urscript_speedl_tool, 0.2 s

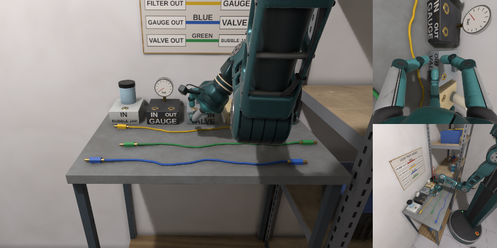R 32 315 728, -37 66 66, 47 -48 74, 28, tips 0 -22 152, 19 11 152, -20 11 152. Base. Camera 384, 0 45 90, 100 0 0

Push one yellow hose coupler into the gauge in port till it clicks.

speedl(in_tool([0.108, -0.086, 0.059, 0.10, -0.04, 0.98]), a=5)
rq_move(206)
set_thumb([0.000, 0.000, 0.000])
set_index([0.000, 0.000, 0.000])
set_middle([0.000, 0.000, 0.000])
set_base([0.000, 0.000, 0.00])
